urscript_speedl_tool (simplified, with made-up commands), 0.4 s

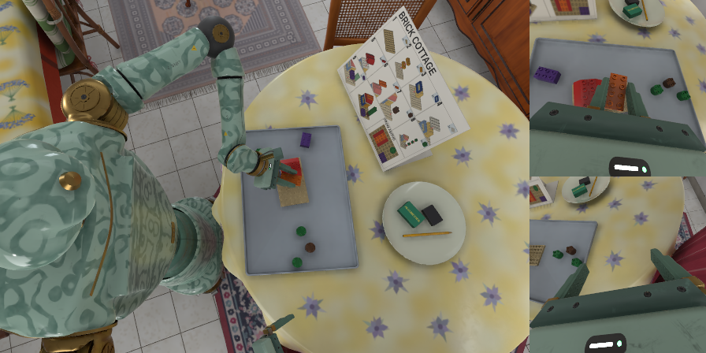R 93 874 -208, 70 64 30, 40 0 -92, 110. L 88 913 230, 76 63 -13, -16 -2 -99, 31. Base. Camera 1039, 1 97 25, 100 -1 0

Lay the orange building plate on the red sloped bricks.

right: speedl(in_tool([0.000, 0.000, 0.000, 0.00, 0.00, 0.00]), a=5)
right: rq_move(0)
left: speedl(in_tool([-0.025, -0.104, 0.004, 0.49, -0.01, -0.39]), a=5)
left: rq_move(252)
set_base([0.000, 0.000, 0.000])
